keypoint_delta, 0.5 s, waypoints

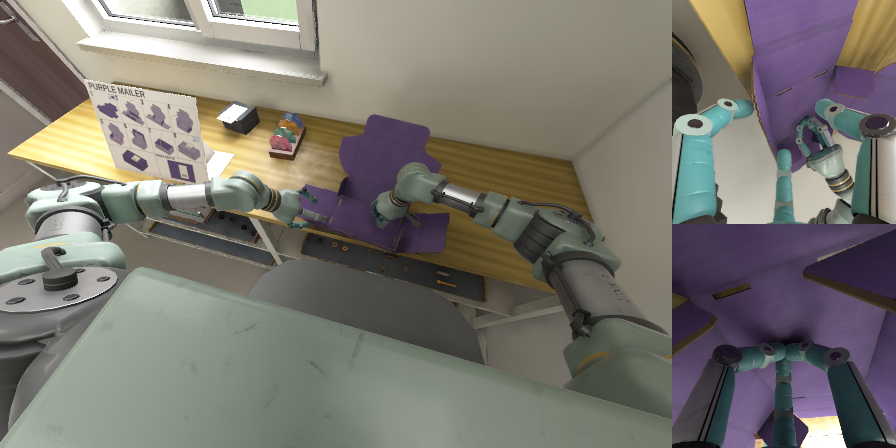R 147 647 409, -19 97 17, -93 -12 -35, 0, tips 0 -6 141, 4 6 142, -8 4 144. L -68 582 383, 62 75 23, -5 -26 96, 74, tips 0 45 147, 39 -22 146, -39 -22 147. Base. Head 15 59. Camera 659, 0 86 51, 100 0 0

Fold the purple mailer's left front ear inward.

R497515497498501498498500498t500498503i499497500m505498497 L547497560509517473472512464t500500500i500500500m500500500 B500500500 E499500
